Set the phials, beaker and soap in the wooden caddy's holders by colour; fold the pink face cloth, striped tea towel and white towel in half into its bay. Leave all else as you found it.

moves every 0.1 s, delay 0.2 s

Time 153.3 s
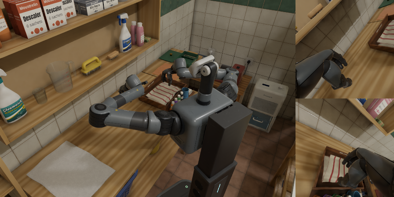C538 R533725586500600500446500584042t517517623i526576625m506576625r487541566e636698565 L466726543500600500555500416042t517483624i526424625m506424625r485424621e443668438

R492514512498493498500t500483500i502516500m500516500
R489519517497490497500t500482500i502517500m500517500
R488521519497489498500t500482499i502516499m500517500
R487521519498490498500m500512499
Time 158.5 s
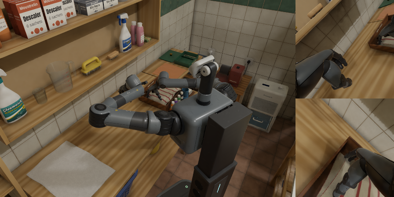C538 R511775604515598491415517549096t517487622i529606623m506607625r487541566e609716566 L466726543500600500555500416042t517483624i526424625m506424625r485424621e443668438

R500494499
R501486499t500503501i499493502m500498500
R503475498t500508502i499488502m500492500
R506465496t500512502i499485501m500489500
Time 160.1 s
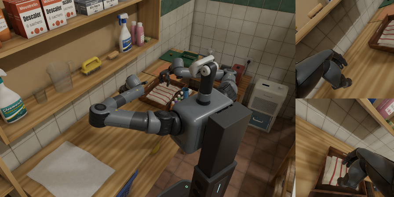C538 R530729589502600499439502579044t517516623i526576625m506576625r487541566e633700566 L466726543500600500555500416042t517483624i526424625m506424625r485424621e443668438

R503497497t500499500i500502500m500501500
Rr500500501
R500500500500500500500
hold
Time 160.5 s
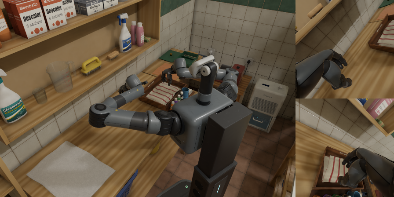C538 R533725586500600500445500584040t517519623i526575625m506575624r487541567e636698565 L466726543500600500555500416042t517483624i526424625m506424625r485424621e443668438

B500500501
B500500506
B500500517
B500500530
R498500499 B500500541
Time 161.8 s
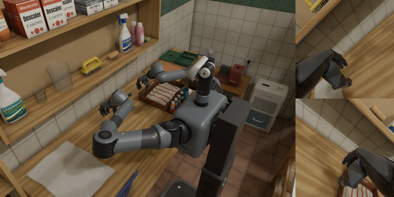C538 R487726563500600500419500559041t517518623i526576625m506576624r487541567e595699580 L440726499500600500581500441042t517483624i526424625m506424625r485424621e455668396

R501499500 B500500572
B500500567
B500500559
R501500501 B500500550
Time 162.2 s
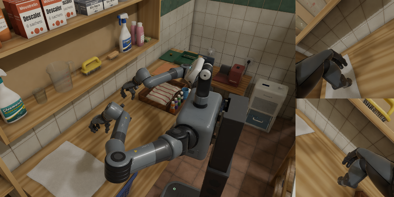C538 R464726541500600500408500539041t517518623i526576625m506576624r487541567e565699581 L433726468500600500592500461042t517483624i526424625m506424625r485424621e471668371

B500500540
B500500530
L501499502 B500500518
R501500501 B500500507
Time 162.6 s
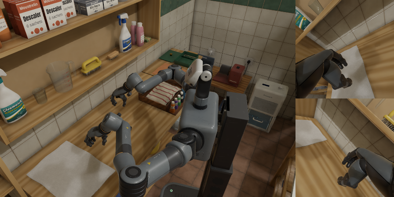C538 R452725524500600500403500525041t517518623i526576625m506576624r487541567e544699578 L432726447500600500597500475042t517483624i526424625m506424625r485424621e485668356

R501500502 L500500502
hold
hold
hold
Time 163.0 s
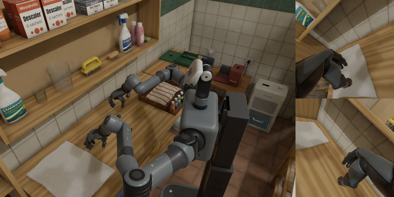C538 R451725522500600500403500523041t517518623i526576625m506576624r487541567e540698578 L432726444500600500597500477042t517483624i526424625m506424625r485424621e488668353

hold
R496503495500501500500 L495503498500501500500
R491507489500502500500 L489506495500502500500
R483512480500503500500 L478512491500503500500
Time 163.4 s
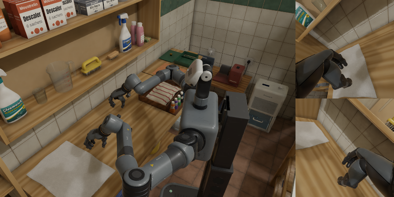C538 R451726522500600500403500523041t517518623i526576625m506576624r487541567e540698578 L432726444500600500597500477042t517483624i526424625m506424625r485424621e488668353

R475517472500505500500 L469518487500505500500
R470521466500506500500 L464522484500506500500
R469522463500506500500 L461522483501506500500
R469523462500506500500 L461522482501506500500
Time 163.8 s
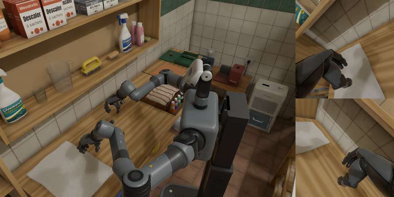C538 R442732512500600500404500529042t517518623i526576625m506576624r487541567e529704571 L421732440500600499596500471042t517483624i526424625m506424625r485424621e487670353

R469523463500507501500 L462522483500507500500
R469523463500507501500e469506461 L461522483500507500500e489508510
R469523463500506501500e472503459 L460523483500506501500e488508512
R468523463500506501500e475503456 L460522483500506501500
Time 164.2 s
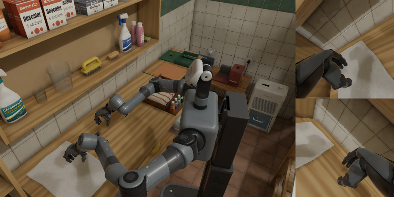C538 R428742496501600500408501539042t517518623i526576625m506576624r487541567e513709556 L404742433501600500592499461042t517483624i526424625m506424625r485424621e485675355

R468523463500506501500e477502452 L461523483501506500500
R469523463499506501500e480500449 L461522483501506500500
R469523464499507501500 L462523484500507501500
R472528467500506501500 L465527486500506501500
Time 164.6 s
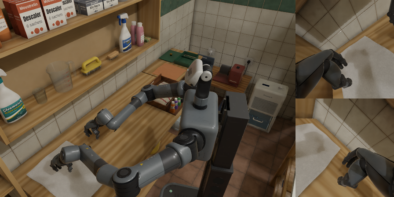C538 R414752479501600501412501547042t517518623i526576625m506576624r487541567e501710536 L386753425501600500588499453042t517483624i526424625m506424625r485424621e479679361

R476534472500505501500 L469533488500505501500
R483538481499504501500 L478537491500503501500
R491538489e504504465 L488538495500502500500
R497529496e502502481 L495529499
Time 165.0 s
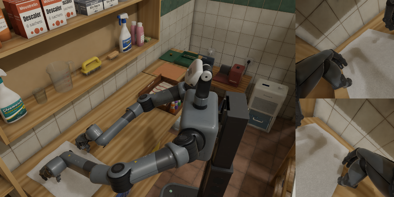C538 R402766466501600501416501554042t517518623i526576625m506576624r487541567e495710510 L372766419500600500584500445042t517483624i526424625m506424625r485424621e472689374

R499518500e501500492 L499518501
R500509501e500500498 L500508501
Re500500501
hold
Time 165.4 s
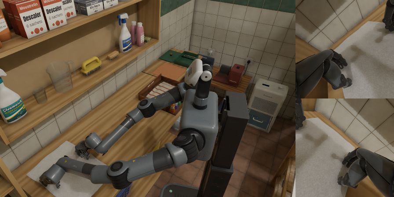C538 R400777464501600500417501555042t517518623i526576625m506576624r487541567e497711499 L369777418501600500583500444042t517483624i526424625m506424625r485424621e470699382

hold
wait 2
R500501500 L501501500
R500503500 L501502500
R500504500 L500503500
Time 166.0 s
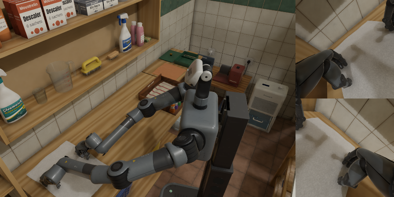C538 R400777464500600500417500555042t517518623i526576625m506576624r487541567e497711499 L369778418500600500583500444042t517483624i526424625m506424625r485424621e470699383

R500503501 L500502500
R500503500 L500502500
R500503500 L500502500
R501503500 L500503501
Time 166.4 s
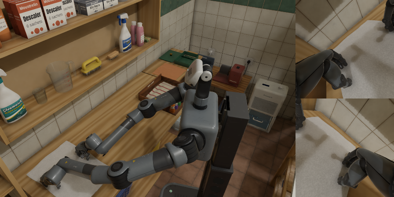C538 R400779464500600500417501555042t517518623i526576625m506576624r487541567e497711498 L370779418500600500583500444042t517483624i526424625m506424625r485424621e470700383

R501503500 L500503501
R500503500 L500502501
R500504500t500503500i500497500m500498500 L500502500t500495500i500503500m500503500r500502500
Rt500505500i500495500m500496500 L500503500t500493500i500505500m500505500r500505500
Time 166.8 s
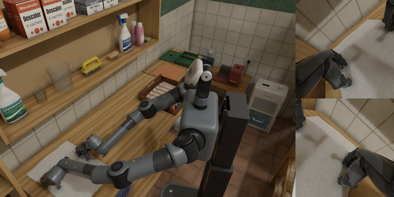C538 R400780464500600500417500555042t517518623i526576625m506576624r487541567e497711497 L369780418500600500583500444042t517483624i526425625m506424625r485424621e470701384

R500503500 Lt500493500m500505500
Rt500505500i500495500m500496500 Lt500494500i500505500m500505500r500504500
Rt500504500i500495500m500496500 L500503499t500494500i500505500m500505500r500504500
Rt500504500i500495500m500496500 L500504499t500494500i500505500m500505500r500504500
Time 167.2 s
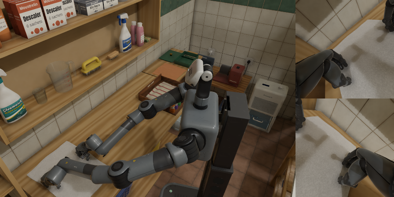C538 R400780464500600500417500555037t517520623i526574625m506573624r487541567e497711497 L370780418500600500583500444035t517479624i526428625m506427625r485427621e470701384

Rt500504500i499495500m500496500 Lt500494500i499505500m500505500r500504500
R500504500t500504500i499494500m500496501 Lt500494499i499505500m500505500r500504500
Rt500505500i499494500m500496501 Lt501493499i499506500m500505500r500504500
Rt500505500i499494500m500495500 L499503500500500500500i499506500m500505500r500504500
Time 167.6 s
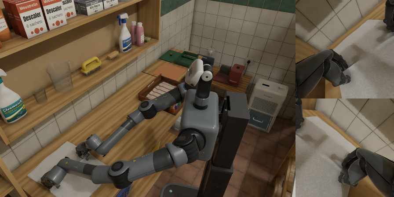C538 R400780464500600500417500555028t517524624i525568625m506568624r487541567e497711497 L370780418500600500583500444023t516473624i525434625m506434625r486432621e470701384

Rt500505500i499494500m500494500 Lt500495500i499506500m500505500r500504500
R500504501t500505500i499493500m500495500 L500504499t500496500i499506500m500505500r500504500
Rt500506500i499493499m500495500 Lt500496500i499507500m500505500r500504500
Rt500506500i499492499m500495500 Lt500495500i499507499m500505500r500504500
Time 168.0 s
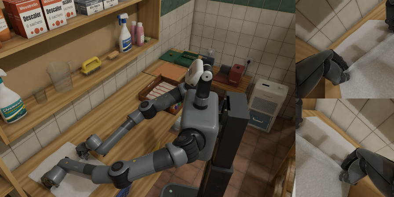C538 R400779464500600500417500555018t516528624i525562625m506562625r487541567e497711497 L370780418500600500583500444010t517467624i525440625m506440625r486437621e470701384

Rt500506500i499493500m500495500 Lt500494500i499508499m500505500r500504500
Rt500507500i499494500m500495500 Lt500493499i499508498m500506499r500504500
Rt500508499i499493498m500495500 Lt500497499i500503499m500506500r500504500
Rt500504499m500495500 Lm500506500r500505500
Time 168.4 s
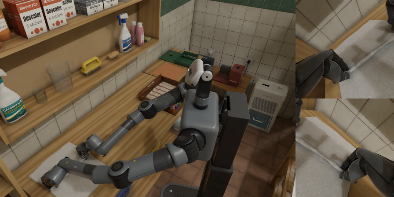C538 R400779464500600500417500555006t516533624i524554625m506556625r487541567e497712497 L370780419499600501583501444003t516465625i524445626m506445625r486442621e470701384

R500504501i500497499m500494500 Lt501494499i500504499m500502499r501506500
Rt501509498i500496499m500497499 Lt502486496i499509497m500503497r501507500
Rt502518495i499492497m500495496r500500498 L500504498t503478492i499513495m500505496
Rt503526491i499488495m500492494r500500497 Lt503473490i499515494m500507496
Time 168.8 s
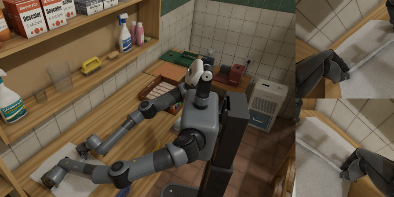C538 R400779464500600500417500555003t516533625i524552625m506552626r487541567e497711497 L369780419499600501583501444002t516466625i524446626m506448626r487448621e470701384

Rt503527490i499486495m500490494r500500497
Rr500500497
Rr500500497
Rr500500497
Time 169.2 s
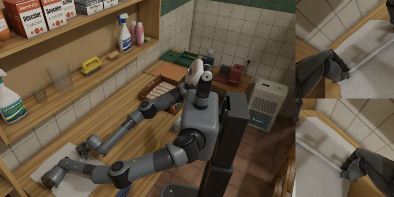C538 R400779464500600500417500555001t516535625i524552625m506552625r487541564e497712497 L370780419500600500583501444000t516463624i524447626m506447625r487453621e470701384

Rr500500497
hold
Rr500501497
R499503501 L500503499
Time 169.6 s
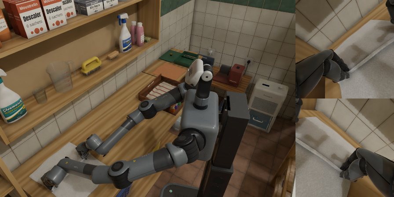C538 R400779464500600500417500555001t516535625i524552625m506552625r487541560e497712497 L370780419500600501583501444000t516463624i524447626m506447625r487453621e470701384

R499498500 L500498499
R499491499r500501499e496493507 L500491499
R499480498e492484512 L501480500
R500469498r500501499e490478514 L503469501
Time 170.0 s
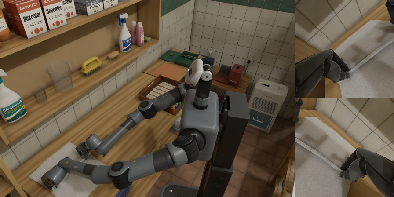C538 R400779464500600500417501555001t516535625i524552625m506552625r487542557e497711497 L370779418500600500583500445000t516463624i524447626m506447625r487453621e470700383

R502461498e491478516 L504461501
R502457497500501500500e493477514 L504457500
R502455497 L504456499
R502454497 L503455498
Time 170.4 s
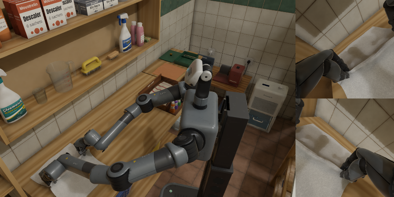C538 R400767463500600500417500555001t516535625i524552625m506552625r486543556e494703504 L370767419500600500583500444000t516463624i524447626m506447625r487453621e471693377

R503454498 L503454498
R504454499 L504453499e505476492
R506455501 L507454502499500499500
R508456506500499500500e498480515 L511456506499499499500
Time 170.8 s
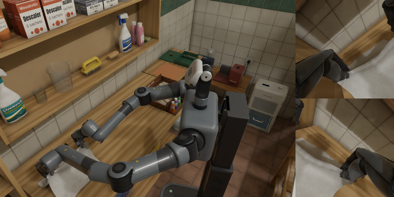C538 R401747462500600500417500556001t516535625i524552625m506552625r486543556e491694508 L372747418500600500583500444000t516463624i524447626m506447625r487453621e473683371

R512460515500497500500e500482528 L518461513500497500500
R517466523500495499500e503486538 L526467519500495500500
R521476530500494499500e506492544 L532476525500494500500
R523483535500493499500e511496548 L535482530500493500500
